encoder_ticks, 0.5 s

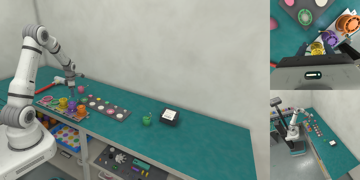R joints -31 29 112 0 39 58, 478 248 115, 0 0 -100, -46 -89 0, 59. Torso joints 499. Base. Camera -89 -823 807, 68 55 -48, 66 -75 7
1698,2373,3327,2045,2495,2713,59,499,0,0,2048

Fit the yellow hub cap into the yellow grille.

1837,2516,3104,2045,2570,2270,45,499,0,0,2048
